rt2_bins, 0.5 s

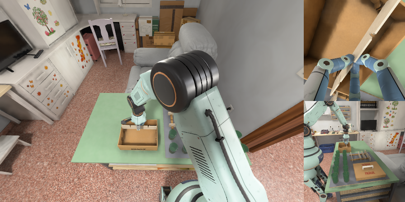R 384 315 898, -4 3 -100, 100 5 -3, 0, tips 0 -9 146, 5 5 146, -6 5 146. Base. Camera 45 214 1567, 64 4 -77, 6 -100 0

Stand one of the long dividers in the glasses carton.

0 127 128 119 128 128 128 245 127 126 129 126 130 126 130 128 127 128 128 128
